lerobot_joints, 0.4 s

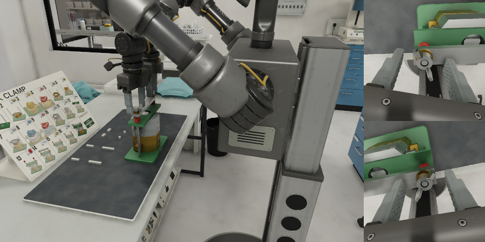R joints 132 11 -114 115 -59 31 9, 437 -85 1046, 0 0 -100, 7 -100 0, 56. L joints 132 11 -113 116 -59 31 4, 428 78 1046, 0 0 -100, -20 -98 0, 56. Torso joints 679. Base. Camera 46 827 1386, 26 -87 -43, -96 -28 0
{"right_j1.pos": 132.2, "right_j2.pos": 11.4, "right_j3.pos": -114.2, "right_j4.pos": 115.1, "right_j5.pos": -58.9, "right_j6.pos": 31.4, "right_j7.pos": 9.3, "right_grip.pos": 50, "left_j1.pos": 132.1, "left_j2.pos": 11.1, "left_j3.pos": -112.8, "left_j4.pos": 116.4, "left_j5.pos": -58.5, "left_j6.pos": 31.1, "left_j7.pos": 3.9, "left_grip.pos": 51, "t1.pos": 679.1, "forward.pos": 0.0, "left.pos": 0.0, "turn_left.pos": 0.0}

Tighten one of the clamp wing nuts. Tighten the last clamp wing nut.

{"right_j1.pos": 134.2, "right_j2.pos": 11.0, "right_j3.pos": -117.1, "right_j4.pos": 115.6, "right_j5.pos": -55.0, "right_j6.pos": 31.9, "right_j7.pos": -36.0, "right_grip.pos": 50, "left_j1.pos": 129.7, "left_j2.pos": 11.9, "left_j3.pos": -109.2, "left_j4.pos": 116.4, "left_j5.pos": -62.7, "left_j6.pos": 30.1, "left_j7.pos": 56.5, "left_grip.pos": 51, "t1.pos": 679.1, "forward.pos": 0.0, "left.pos": 0.0, "turn_left.pos": 0.0}
